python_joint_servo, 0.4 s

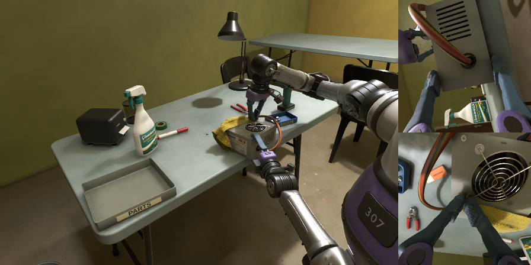R joints -27 75 51 126 -100 114 -97, 316 -505 102, 10 -16 -98, 87 49 1, 2. L joints 49 -15 -84 75 -140 4 -83, 346 -369 43, 9 -100 0, 0 0 -100, 87. Torso joints 38. Camera 582 389 548, -5 -88 -48, -99 9 -7
right.servo_j([-0.478, 1.311, 0.882, 2.197, -1.744, 1.997, -1.699])
right.gripper.move(0.002)
left.servo_j([0.856, -0.257, -1.458, 1.309, -2.444, 0.078, -1.447])
left.gripper.move(0.087)
torso.move(0.038)

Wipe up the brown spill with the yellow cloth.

right.servo_j([-0.508, 1.302, 0.912, 2.202, -1.748, 2.001, -1.709])
right.gripper.move(0.000)
left.servo_j([0.855, -0.256, -1.456, 1.310, -2.446, 0.081, -1.447])
left.gripper.move(0.078)
